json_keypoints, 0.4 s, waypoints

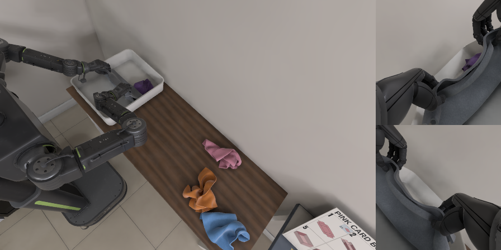R 540 77 892, 48 11 -87, 85 20 49, 6, tips 14 33 103, 17 51 105, 3 51 105, -11 47 103, -23 48 92. L 542 255 892, 48 -11 -87, -85 19 -49, 6, tips 15 -33 102, 17 -52 105, 3 -53 104, -10 -48 102, -24 -49 92. Base. Camera 220 -566 1828, 40 23 -89, 69 -71 13
{"right": {"points": [482.0, 63.5, 996.1, 528.7, 74.4, 885.4, 550.5, 79.6, 898.0], "thumb": [14.3, 32.8, 102.9], "index": [17.0, 51.2, 104.9], "middle": [2.7, 51.1, 105.0], "ring": [-10.8, 47.3, 102.9], "little": [-23.4, 47.6, 91.8]}, "left": {"points": [483.9, 267.8, 996.8, 530.8, 257.6, 886.0, 553.1, 252.6, 899.0], "thumb": [14.5, -33.4, 102.5], "index": [17.4, -52.0, 104.8], "middle": [3.3, -52.5, 104.2], "ring": [-10.4, -48.1, 102.3], "little": [-23.6, -49.5, 91.7]}, "base": [0.0, 0.0, 0.000]}

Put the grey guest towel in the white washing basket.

{"right": {"points": [460.4, 68.2, 971.3, 493.1, 76.0, 855.6, 511.3, 80.3, 862.8], "thumb": [14.4, 42.4, 99.1], "index": [16.8, 43.4, 102.2], "middle": [3.1, 46.7, 103.1], "ring": [-10.3, 46.0, 101.7], "little": [-23.3, 48.3, 91.8]}, "left": {"points": [461.8, 264.6, 971.4, 495.0, 257.8, 855.8, 513.2, 253.8, 863.1], "thumb": [14.6, -41.2, 99.5], "index": [17.1, -45.1, 102.5], "middle": [3.4, -50.0, 103.2], "ring": [-10.0, -47.8, 101.9]}, "base": [0.0, 0.1, 0.000]}
